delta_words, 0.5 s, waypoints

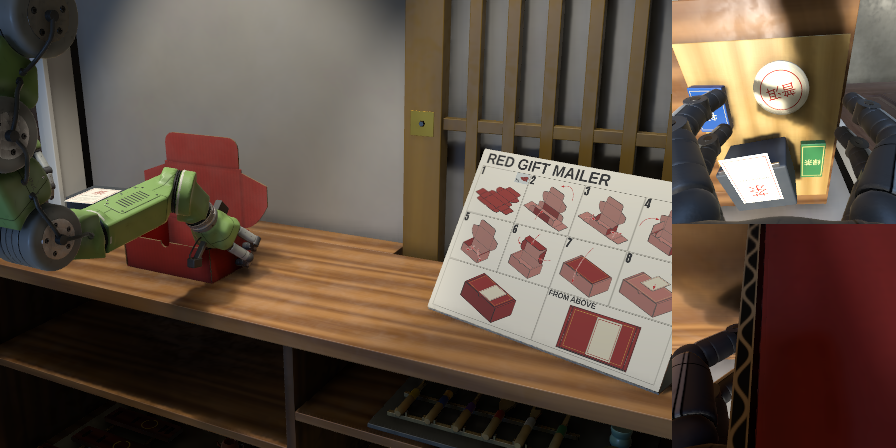R -204 549 1499, 34 71 61, -88 1 48, 5, tips 18 -12 129, 18 9 128, -18 9 127, -18 -12 129. L -689 449 1657, 0 100 0, -84 0 55, 105, tips 19 61 147, 18 -60 147, -18 -60 147, -18 60 147. Base. Camera 572, 0 31 95, 100 2 0

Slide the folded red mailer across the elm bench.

R up 1 near 1 tipaway 0 close 5t500502499i500496498m500496498r500505498 L right 3 down 14 ccw 2 open 1t500500500i500500500m500500500r500500501 B500500500
